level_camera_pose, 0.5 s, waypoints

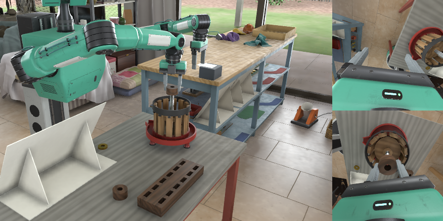R 36 503 1362, -1 100 0, 98 0 -18, 49. L 171 464 1615, 0 100 -1, -44 -1 -90, 110. Base. Camera 768, 1 41 91, 100 -2 0
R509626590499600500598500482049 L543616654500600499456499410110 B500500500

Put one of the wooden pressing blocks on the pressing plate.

R509633591500600499598499482039
